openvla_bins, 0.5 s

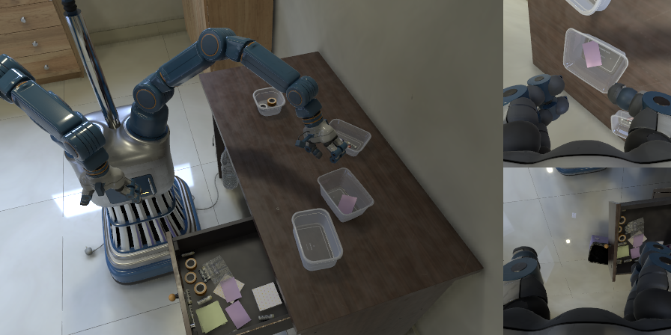R -383 80 1054, 1 65 76, 99 -11 9, 115, tips 0 -72 116, 15 70 117, -15 70 117. L 232 -38 1191, 40 81 42, -61 -10 78, 46, tips 0 35 108, 15 -33 109, -15 -33 109. Camera 1825, -1 -65 -76

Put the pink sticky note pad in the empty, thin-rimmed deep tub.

done
